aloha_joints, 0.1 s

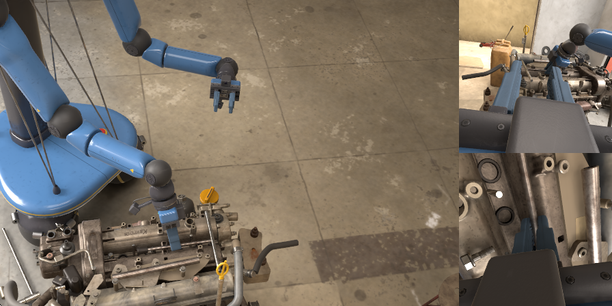R joints -4 32 63 -17 -68 -41, 723 -232 554, 46 -24 -85, 61 -61 50, 9. L joints 21 12 79 99 -80 -91, 595 179 705, 50 -85 16, -86 -51 0, 36. Torso joints 382. Camera 1312 -1046 2103, -32 58 -75, 82 56 8
[0.362, 0.210, 1.381, 1.733, -1.397, -1.580, 0.38, -0.067, 0.553, 1.095, -0.293, -1.183, -0.712, 0.09, 0.382]

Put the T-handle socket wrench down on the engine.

[0.362, 0.210, 1.381, 1.732, -1.396, -1.579, 0.38, -0.068, 0.551, 1.095, -0.294, -1.181, -0.710, 0.32, 0.382]
